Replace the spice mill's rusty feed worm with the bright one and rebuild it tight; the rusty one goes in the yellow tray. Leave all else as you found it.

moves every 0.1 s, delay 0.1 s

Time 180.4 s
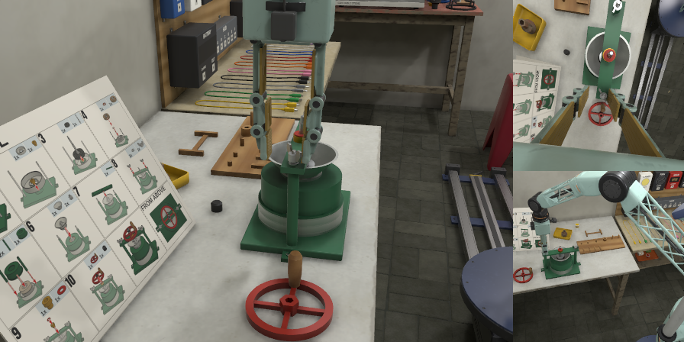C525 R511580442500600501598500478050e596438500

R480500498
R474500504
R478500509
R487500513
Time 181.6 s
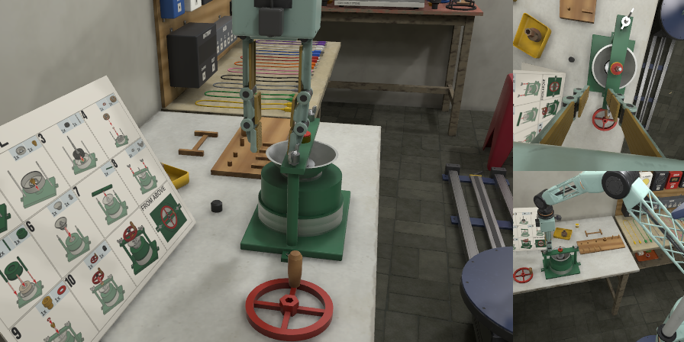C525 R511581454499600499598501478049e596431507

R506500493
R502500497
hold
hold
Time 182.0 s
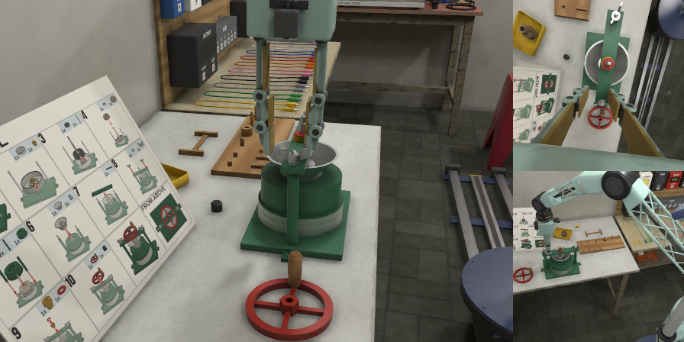C525 R514580452499600500598501478050e597431506

R495500479
R491500462
R488501464
R488501482
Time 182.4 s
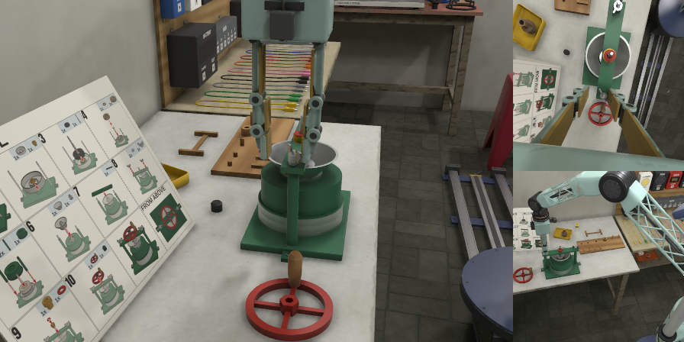C525 R511580442500600501598500479050e595439500

R481500497
R475500503
R478500508
R487500513
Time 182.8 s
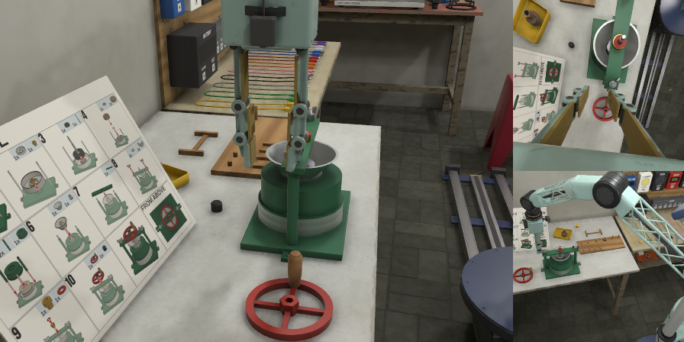C525 R504580441500600501598500478050e591445500

R500500527
R507500540
R511499535
R514499518
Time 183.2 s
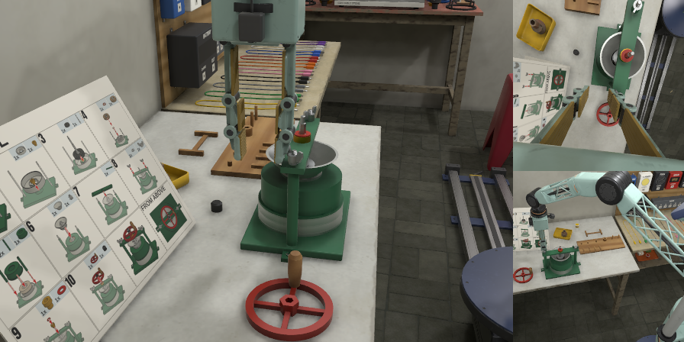C525 R504581453499600500598500478050e592436508

R520500502
R524500495
R521499491
R512500486
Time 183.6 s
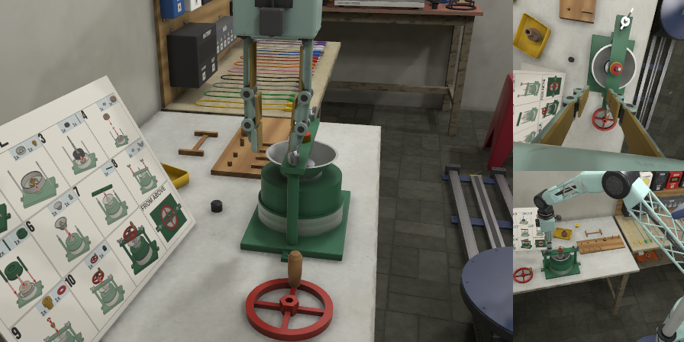C525 R511580454499600499598501478049e596431507

R501500472
R493500460
R489501465
R488501482
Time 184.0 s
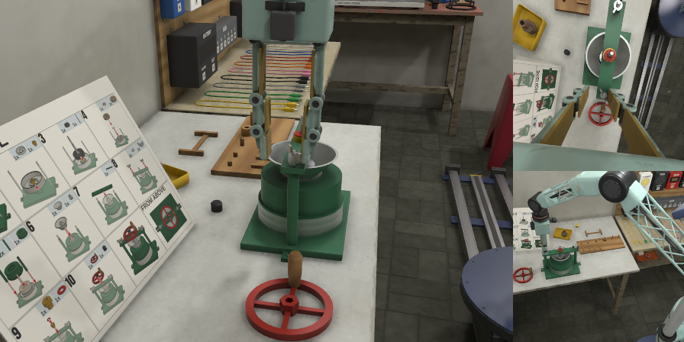C525 R512580445499600500598501478050e596436502

R480500498
R474500504
R478500509
R487500513
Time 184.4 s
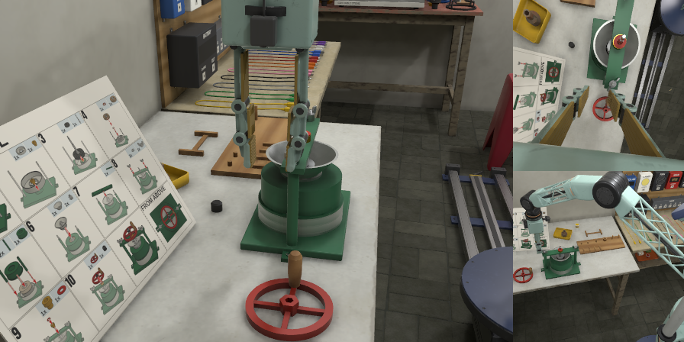C525 R505580441500600501598500478050e592443500

R500500527
R507500540
R511499535
R513499517
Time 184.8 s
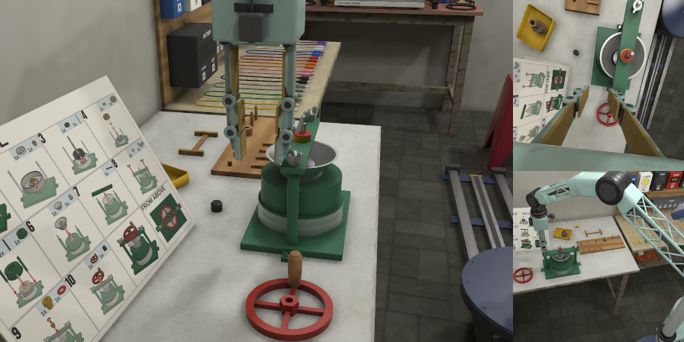C525 R503581451500600500598500478050e591439506

R519501502
R524500496
R521499491
R513499488
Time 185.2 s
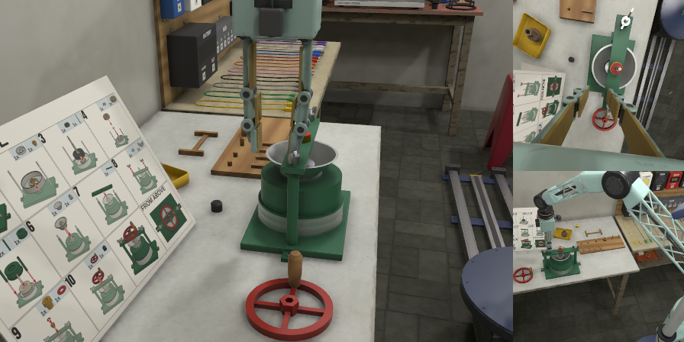C525 R511581454499600499598501478049e596431507

R504500482
R499500479
R502502483
R508503491
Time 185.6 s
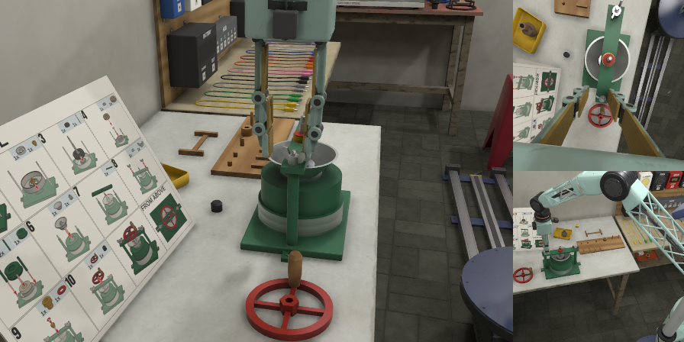C525 R513580447499600500598501478050e597434503

R507502497
hold
hold
hold
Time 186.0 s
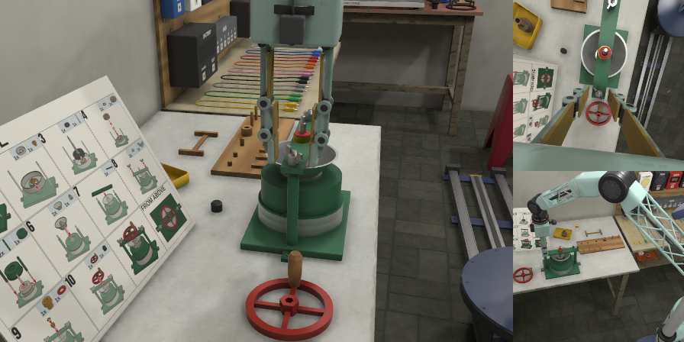C525 R515581446499600500598501478050e598433502

R501500500500500500460
R501500500500500500460
R500500500500500500460
hold
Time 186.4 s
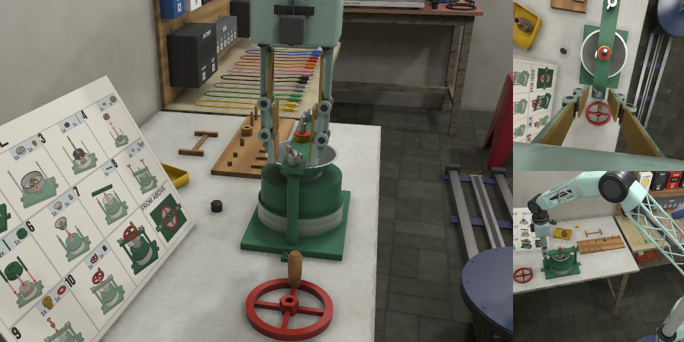C525 R516581446499600500598501478050e598433502

hold
R500500500500500500460
R500500500500500500463
hold
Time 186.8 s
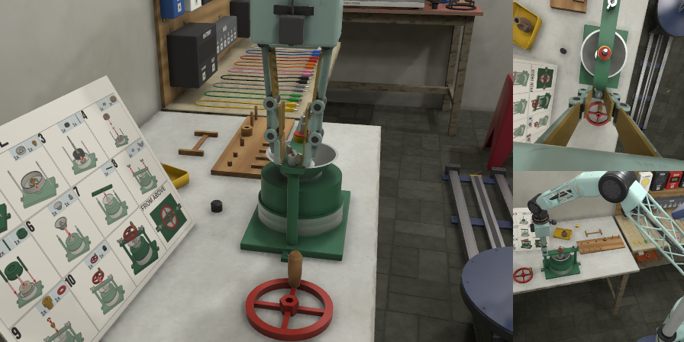C525 R516581446500600500598500479018e598433502

hold
hold
R499499500500503500500
R499499500500517500500
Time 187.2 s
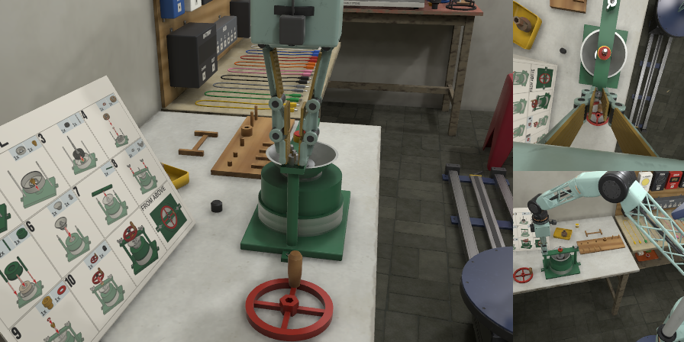C525 R516581446500600500598500479016e598433502

R499499500500533500500
R499499500500541500500
R499499500500543500500
R499499500500543500500
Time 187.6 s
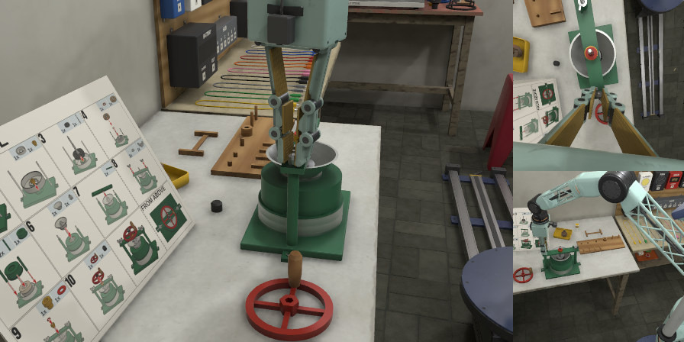C525 R516581446500600500583500444016e598434502

R499499500500533500500
R499499500500517500500
hold
hold
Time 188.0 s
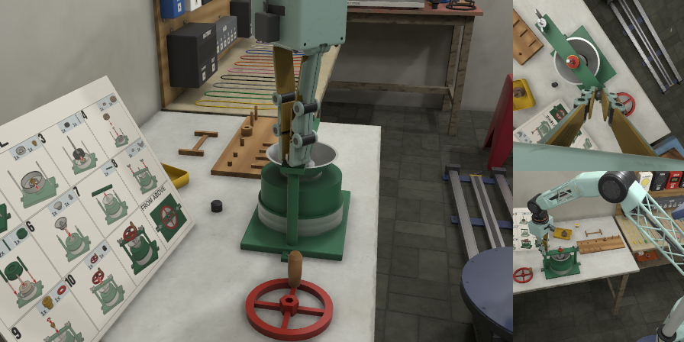C525 R516581446500600500553500415016e598434502

R499499500500503500528
hold
hold
hold
hold
